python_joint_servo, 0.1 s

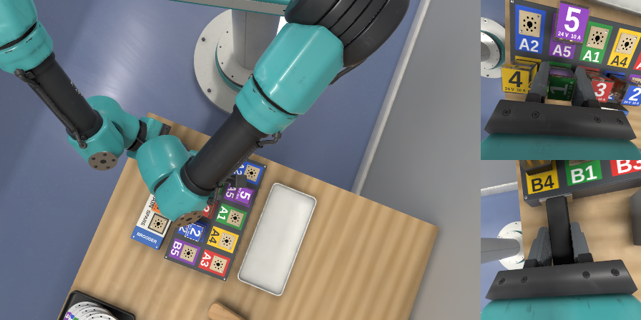R joints 3 45 107 55 32 49, 561 -124 23, 14 71 -69, 98 -20 -1, 30. L joints -23 58 80 132 -67 130, 623 -18 76, 8 41 -91, 98 -20 0, 35. Camera 652 43 878, -11 -2 -99, -15 99 0
right.servo_j([0.044, 0.789, 1.872, 0.954, 0.561, 0.862])
right.gripper.move(0.030)
left.servo_j([-0.399, 1.012, 1.397, 2.312, -1.162, 2.268])
left.gripper.move(0.035)

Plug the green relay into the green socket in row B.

right.servo_j([0.044, 0.792, 1.868, 0.945, 0.572, 0.876])
right.gripper.move(0.000)
left.servo_j([-0.395, 1.022, 1.398, 2.307, -1.151, 2.275])
left.gripper.move(0.000)
